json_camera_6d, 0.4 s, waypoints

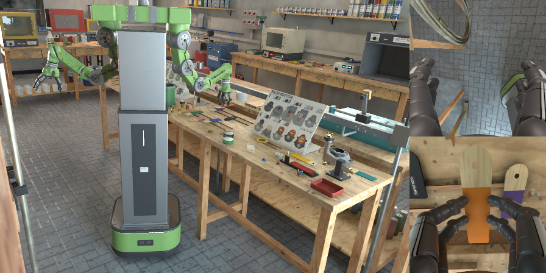R 142 -240 2488, -4 93 37, -58 -33 75, 27, tips 18 -21 146, 18 22 146, -18 22 146, -18 -23 146. L -989 -303 2146, -35 85 40, 75 0 66, 126, tips 18 74 147, 18 -74 147, -18 -74 147, -18 74 147. Base. Camera 1574, 5 -93 -37
{"right": {"position": [0.142, -0.240, 2.488], "rotation": [-0.814, 0.187, -0.550, -0.579, -0.326, 0.747], "gripper": 0.027, "thumb": [0.018, -0.021, 0.146], "index": [0.018, 0.022, 0.146], "middle": [-0.018, 0.022, 0.146], "ring": [-0.018, -0.023, 0.146]}, "left": {"position": [-0.989, -0.303, 2.146], "rotation": [-0.559, -0.529, 0.638, 0.752, 0.001, 0.659], "gripper": 0.126, "thumb": [0.018, 0.074, 0.147], "index": [0.018, -0.074, 0.147], "middle": [-0.018, -0.074, 0.147], "ring": [-0.018, 0.074, 0.147]}, "base": [0.000, 0.000, 0.000]}

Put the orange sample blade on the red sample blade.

{"right": {"position": [0.149, -0.321, 2.372], "rotation": [-0.980, 0.131, -0.153, -0.195, -0.424, 0.885], "gripper": 0.013, "thumb": [0.018, -0.014, 0.143], "index": [0.018, 0.009, 0.142], "middle": [-0.018, 0.008, 0.141], "ring": [-0.018, -0.008, 0.141]}, "left": {"position": [-0.990, -0.303, 2.145], "rotation": [-0.559, -0.529, 0.638, 0.752, 0.000, 0.659], "gripper": 0.126, "thumb": [0.018, 0.074, 0.147], "index": [0.018, -0.074, 0.147], "middle": [-0.018, -0.074, 0.147], "ring": [-0.018, 0.074, 0.147]}, "base": [0.000, 0.000, 0.000]}
